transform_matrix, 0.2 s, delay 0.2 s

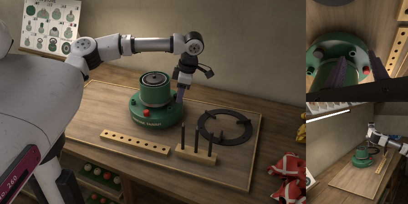R 682 -314 171, -1 21 -98, -100 -9 -1, 42. Base. Camera -163 -446 779, 77 22 -60, 23 -97 -5
matrix: 0.091 -0.996 -0.012 0.682 -0.974 -0.092 0.205 -0.314 -0.206 -0.007 -0.979 0.171; gripper: 0.042
base: 0.000 0.000 0.000

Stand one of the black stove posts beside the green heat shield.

matrix: 0.090 -0.996 -0.007 0.588 -0.993 -0.090 0.072 -0.338 -0.072 0.001 -0.997 0.200
